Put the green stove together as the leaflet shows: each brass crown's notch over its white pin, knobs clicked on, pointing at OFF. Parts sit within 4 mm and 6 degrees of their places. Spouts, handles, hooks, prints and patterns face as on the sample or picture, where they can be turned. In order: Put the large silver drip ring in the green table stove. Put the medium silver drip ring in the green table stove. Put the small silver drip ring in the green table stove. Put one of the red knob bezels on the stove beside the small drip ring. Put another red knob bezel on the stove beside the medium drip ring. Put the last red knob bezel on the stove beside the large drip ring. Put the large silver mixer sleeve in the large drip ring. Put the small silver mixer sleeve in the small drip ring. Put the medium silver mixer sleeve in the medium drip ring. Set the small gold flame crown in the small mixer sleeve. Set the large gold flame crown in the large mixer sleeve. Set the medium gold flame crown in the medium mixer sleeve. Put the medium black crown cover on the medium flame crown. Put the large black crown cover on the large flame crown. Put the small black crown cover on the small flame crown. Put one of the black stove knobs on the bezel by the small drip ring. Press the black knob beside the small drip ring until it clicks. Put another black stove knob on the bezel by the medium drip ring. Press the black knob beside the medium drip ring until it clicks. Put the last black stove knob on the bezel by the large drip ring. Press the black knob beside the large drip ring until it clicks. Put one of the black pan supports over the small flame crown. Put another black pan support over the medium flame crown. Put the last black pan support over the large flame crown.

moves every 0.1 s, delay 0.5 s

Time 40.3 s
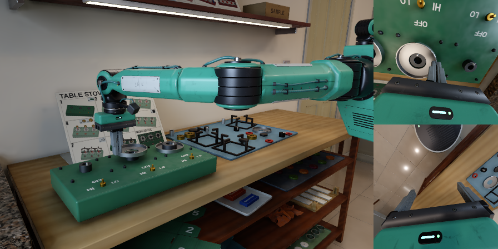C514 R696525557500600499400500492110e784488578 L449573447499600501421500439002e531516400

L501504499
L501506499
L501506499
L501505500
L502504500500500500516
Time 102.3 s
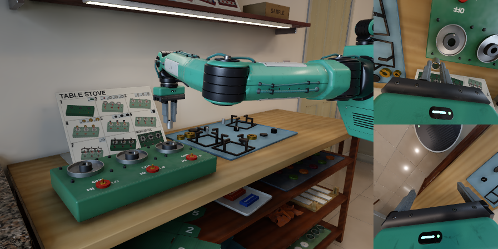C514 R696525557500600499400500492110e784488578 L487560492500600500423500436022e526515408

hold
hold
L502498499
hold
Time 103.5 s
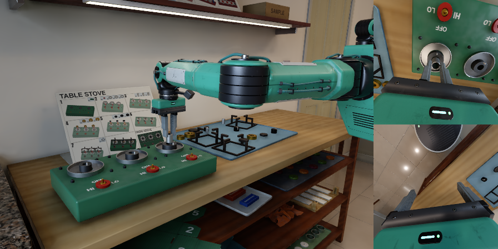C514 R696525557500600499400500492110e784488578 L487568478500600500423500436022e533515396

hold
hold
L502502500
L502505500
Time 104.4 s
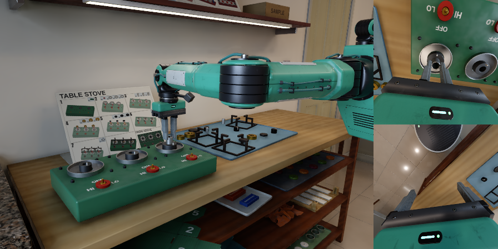C514 R696525557500600499400500492110e784488578 L487571478500600500423500436022e533514396

hold
hold
hold
hold
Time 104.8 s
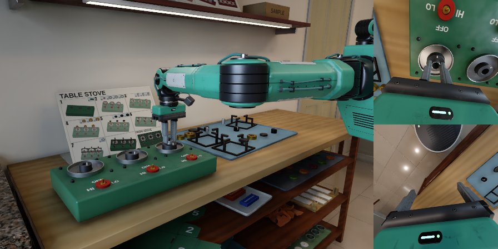C514 R696525557500600499400500492110e784488578 L487574478500600500423500436022e533514396

L502491499
L502482501
L505473510
L510470522
L515476536
L519487546
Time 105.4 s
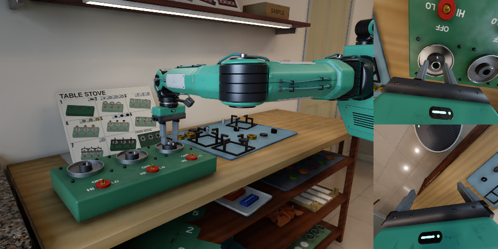C514 R696525557500600499400500492110e784488578 L487574478500600500423500436038e533514396

L521497551
L522503552501500500490
L522507551
L522508551
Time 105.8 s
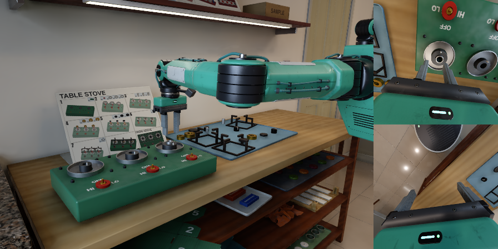C514 R696525556500600499400500492110e784488578 L489565482500600500423500436038e531514399

L522509551
L522510552
L522510551e489504548
L522510551e491502550
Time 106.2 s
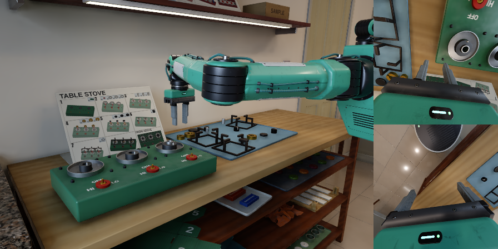C514 R696525557500600499400500492110e784488578 L497563503500600500423500436038e524515413

L521509550
L521510551
L521510551
L522511551
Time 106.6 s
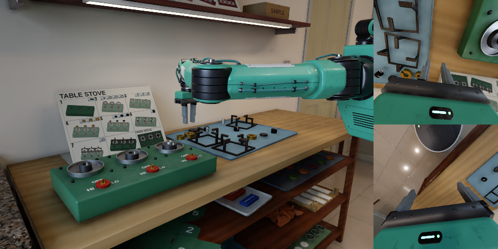C514 R696525557500600499400500492110e784488578 L506567524500600501423501436028e518517431

L522511550
L521512549e508504551
L519514548
L517515543
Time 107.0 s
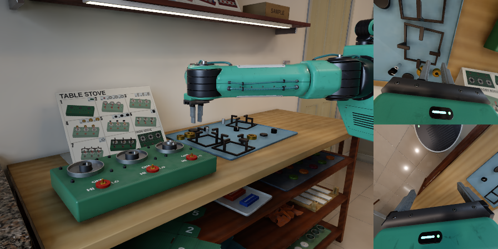C514 R696525557500600499400500492110e784488578 L515572546501600501423501436028e516519451

L513515530500500501500
L508513517
L504507506
hold
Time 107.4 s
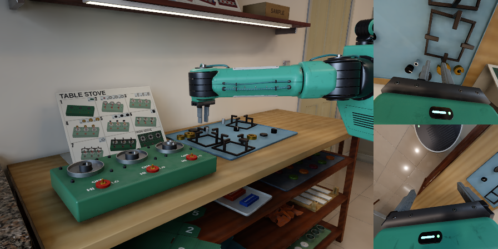C514 R696525557500600499400500492110e784488578 L523577567501600501423501436028e518522473

hold
L500499499
hold
hold
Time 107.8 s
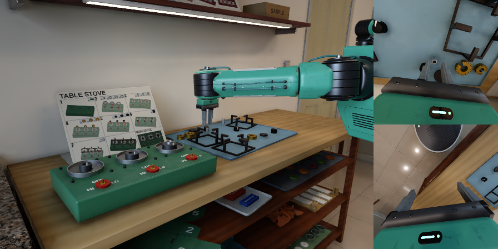C514 R696525557500600499400500492110e784488578 L529584581500600500423500436028e522524487

hold
L500499499
hold
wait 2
L501504499
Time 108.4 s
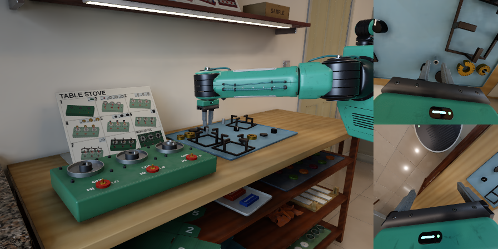C514 R696525557500600499400500492110e784488578 L529585581500600501423500436028e522525487

L501508499
L500509499
L500507500
L501506500
L501504499
hold
L501500499
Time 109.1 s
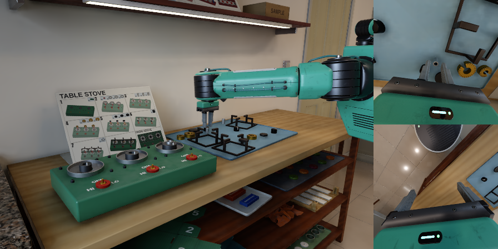C514 R696525557500600499400500492110e784488578 L529587581500600500423500436028e522525487

L501499499500500500472
hold
hold
hold
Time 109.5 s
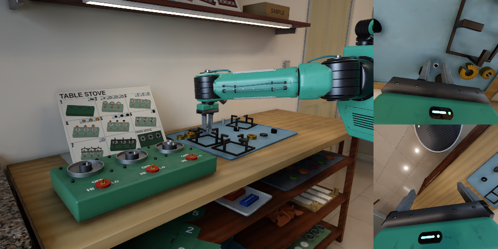C514 R696525557500600499400500492110e784488578 L529590581500600501423500436028e522527487

hold
hold
L501491499
L500482498
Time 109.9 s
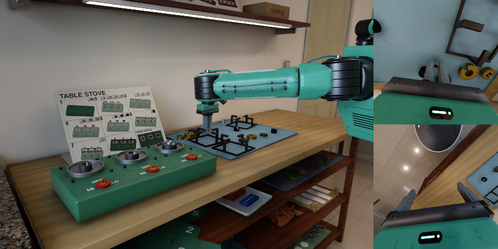C514 R696525557500600499400500492110e784488578 L529590581500600500423500436013e522527487

L495471491
L488464481
L480466469e491485472
L475473460500500499500e490488464
L472481455e491492459
L472488453e492495457
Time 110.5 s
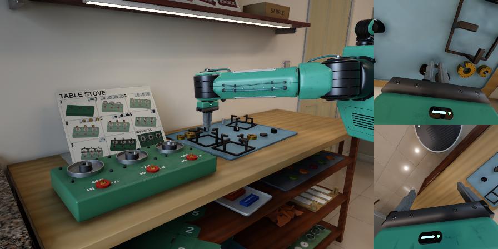C514 R696525557500600499400500492110e784488578 L529585580500600501423500436013e522526487

L471490453
L471493453
L470492453
L470495452
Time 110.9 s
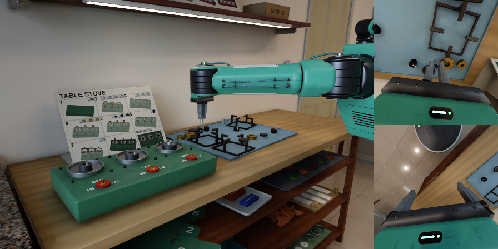C514 R696526557500600499400500492110e784487578 L520573567501600501423501436013e518520475

L471494453
L471494453
L471494452
L471494452
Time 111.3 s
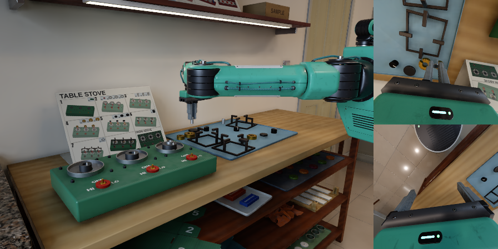C514 R696525557500600499400500492110e784488578 L507569548501600501423501436013e516518456

L471494453
L471494453
L470494453
L470493452
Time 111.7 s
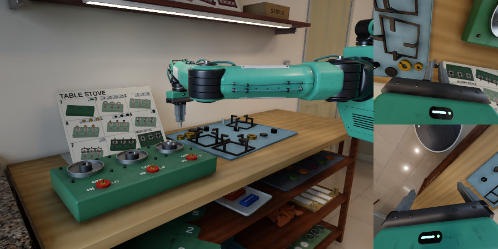C514 R696525557500600499400500492110e784488578 L494567528501600501423501436013e516518439

L471493453
L471494452
L471494453
L471494453500500500500
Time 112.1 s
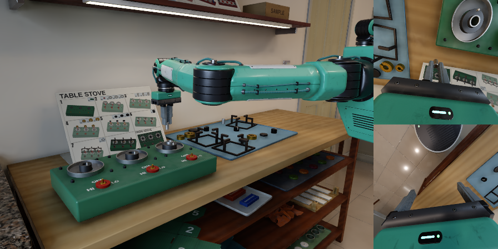C514 R696525557500600499400500492110e784489578 L481566509501600501423501436013e520517425

L471494453
L471494452
L471493453
L471493453
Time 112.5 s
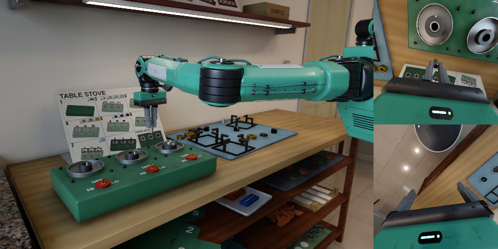C514 R696525557500600499400500492110e784489578 L468563489501600501423501436013e523517415

L470494452
L471496452
L471498453
L471500453
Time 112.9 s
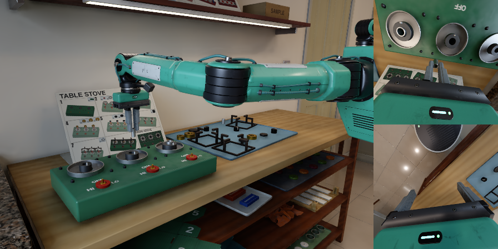C514 R696525557500600499400500492110e784489578 L455562470501600501423502437013e526516409

L472506456
L476512462
L484516474
L492515487
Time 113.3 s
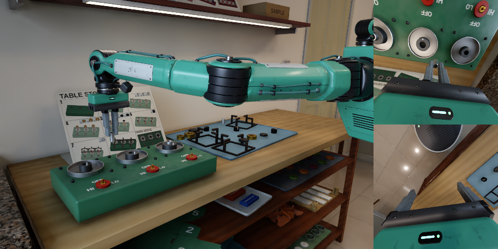C514 R696525557500600499400500492110e784489578 L443560450501600502423502437013e526515409

L498508496
hold
hold
L501499499
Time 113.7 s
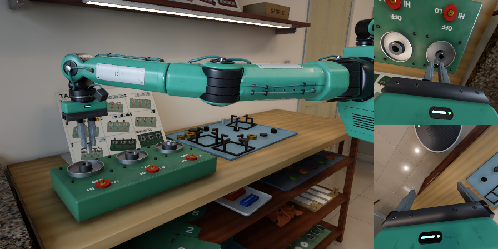C514 R696525557500600499400500492110e784489578 L431564433501600502423502436013e523516415

hold
hold
hold
L502498500
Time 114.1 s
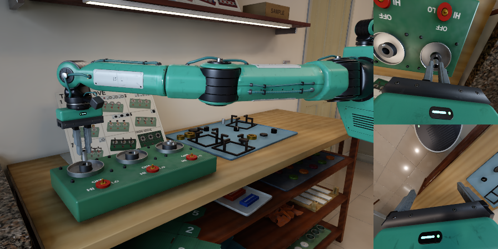C514 R696525557500600499400500492110e784489578 L430567431501600501423501436013e522516417

L502500500
L503503500
L503505499
L502503499
L501502500500500501500
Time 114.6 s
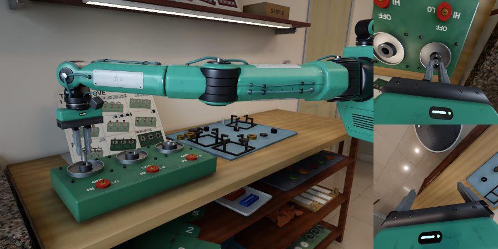C514 R696525557500600499400500492110e784489578 L430568431501600501423501436013e522516417

L501503500
L501503499
hold
hold
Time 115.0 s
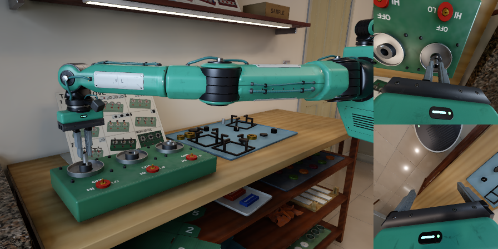C514 R696525557500600499400500492110e784489578 L430569431501600501423501436013e522516416

hold
L501499500
L501497499
L501496499
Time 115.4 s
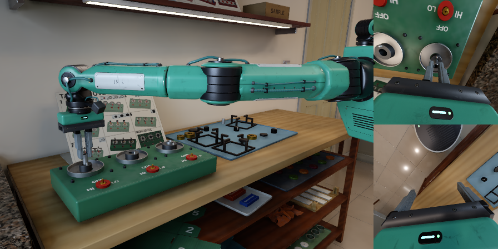C514 R696525557500600499400500492110e784489578 L430570431499600501423500436013e523516416

L502497500
L502500500
L501503500
L501503500
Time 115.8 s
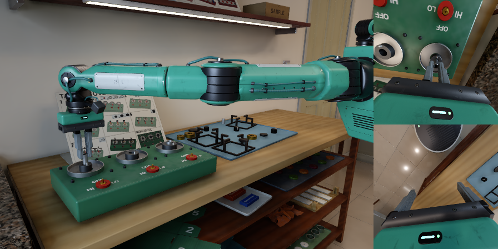C514 R696525557500600499400500492110e784489578 L430570431500600501423500436013e522516416

hold
hold
hold
hold
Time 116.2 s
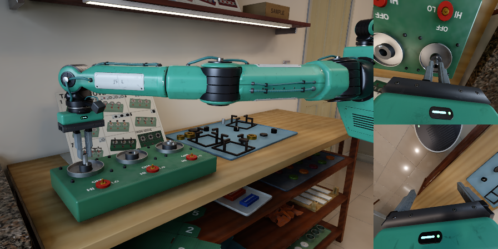C514 R696525557500600499400500492110e784489578 L430570431500600501423500436013e523516416

hold
L502498500
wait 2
L502501500
L502504500
L502506500
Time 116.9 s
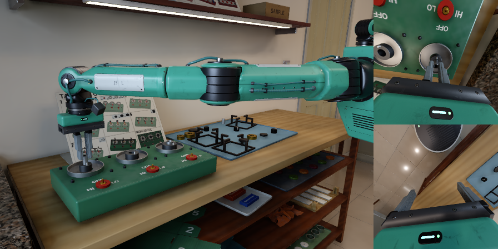C514 R696525557500600499400500492110e784489578 L430571431500600501423500436013e523516416

L502506500
L502505500
L502504500500500500515
hold
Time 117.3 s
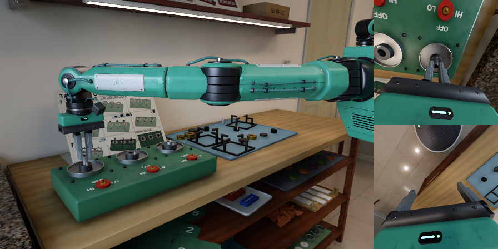C514 R696525557500600499400500492110e784489578 L430571431500600501423500436013e523516416

hold
hold
hold
hold
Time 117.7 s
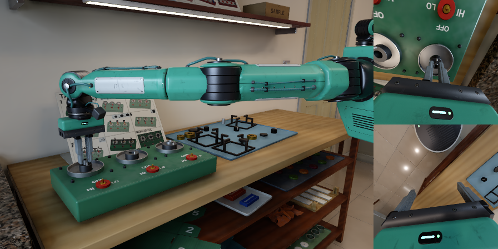C514 R696525557500600499400500492110e784489578 L430574431500600501423500436013e523516416

L501490500
L503480502
L508471510
L515468521
L522473533
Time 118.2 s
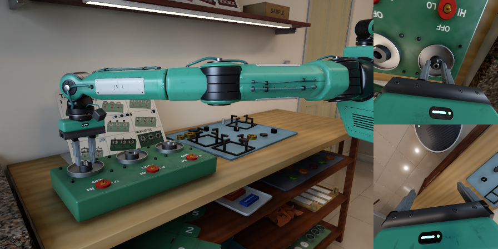C514 R696525557500600499400500492110e784489578 L430575431500600501423500436028e523516416

L528482543
L531492548
L532498549
L532502549
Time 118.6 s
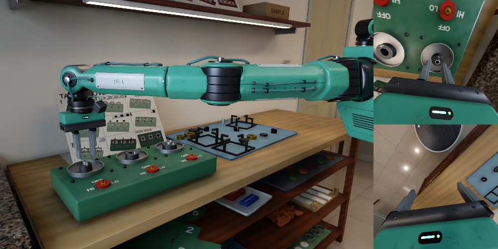C514 R696525557500600499400500492110e784489578 L431568433500600501423500436028e523516414

L532504549
L532505549
L532504549
L531504548
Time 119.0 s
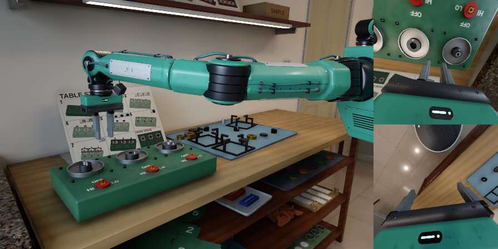C514 R696525557500600499400500492110e784489578 L442561450499600500423500436028e526514409

L532504550501500499505
L532504549
L532504549
L531504548500500500500
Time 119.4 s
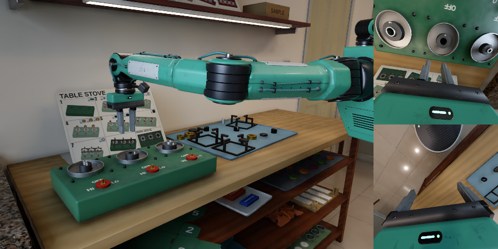C514 R696525557500600499400500492110e784489578 L455562470499600500423500436028e526514409

L531504549
L531504548
L532504548
L532504548e491505534
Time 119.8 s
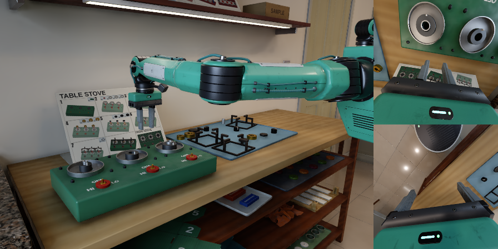C514 R696525557500600499400500492110e784489578 L467564490500600501423500436033e523515415

L532504549e492505538
L531503549e494505538
L532504549e495506542
L531504548
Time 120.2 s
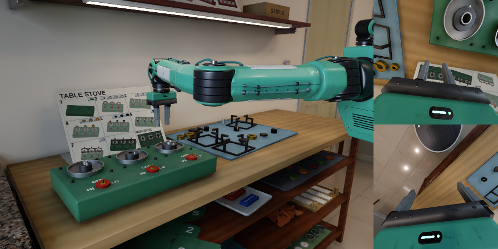C514 R696525557500600499400500492110e784489578 L480567511500600500423500436033e519518426

L531504548
L531504549
L531504549
L531504548
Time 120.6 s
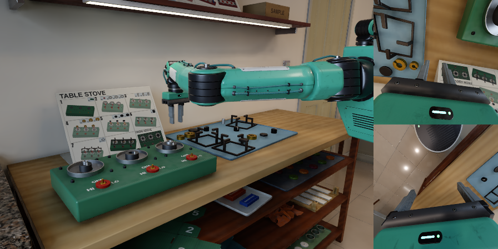C514 R696526557500600499400500492110e784489578 L493569531500600500423500436033e516521440

L531504548e508502547
L532504548
L531503548
L532504548
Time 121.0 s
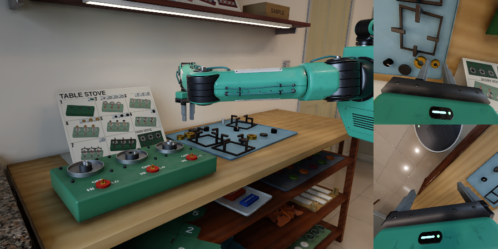C514 R696525557500600499400500492110e784488578 L506571552501600500423501436033e516523459

L531504548
L530504548501500501500
L531503548
L531504548e530499549
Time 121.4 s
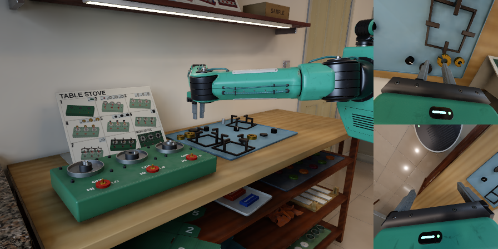C514 R696525557500600499400500492110e784489578 L519573572501600500423501436033e519525478

L530504548
L530505548
L530507547
L529509545
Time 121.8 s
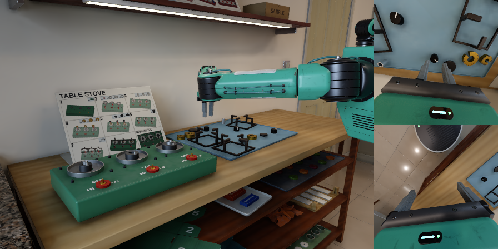C514 R696525557500600499400500492110e784488578 L532575592501600500423501436033e527527499

L527511541
L519512530
L511511517
L503507505
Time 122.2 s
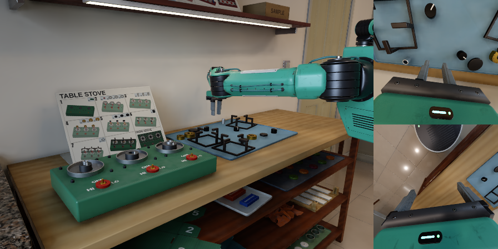C514 R696525557500600499400500492110e784488578 L544578613501600500423500436033e541527519

L501502500
hold
hold
hold
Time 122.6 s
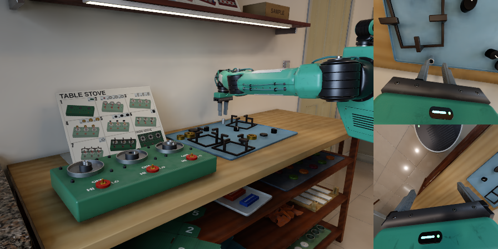C514 R696526557500600499400500492110e784488578 L556582630501600500423500436033e560527536

hold
L499499497
L498500497
hold
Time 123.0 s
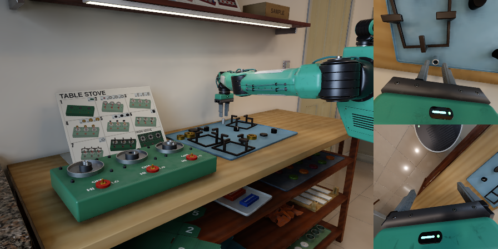C514 R696525557500600499400500492110e784488578 L557584632500600500423501436033e563528538

hold
hold
L502499499
hold
L502500499
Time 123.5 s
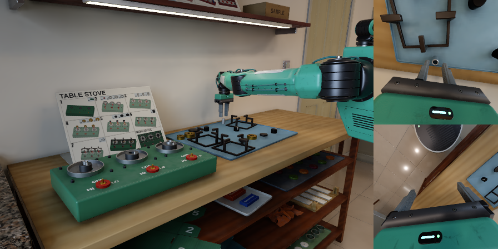C514 R696525557500600499400500492110e784488578 L556585631500600501423501436033e563528537

hold
hold
hold
L500503498500501499500
L499507499
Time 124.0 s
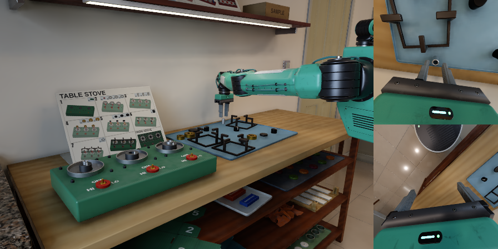C514 R696525557500600499400500492110e784488578 L557585632500600501423501436033e563528538

L499508499
L500507498
L501505498
L501504498
hold
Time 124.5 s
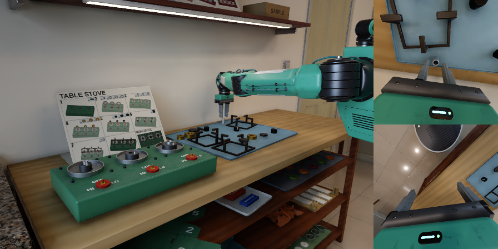C514 R696525557500600499400500492110e784488578 L557585632501600500423501437033e564528538

L500500498
L500499498500500500467
hold
hold
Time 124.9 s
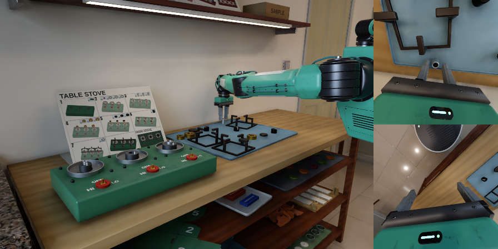C514 R696525557500600499400500492110e784488578 L556589632501600500422501437033e564530538

hold
hold
hold
L499491496
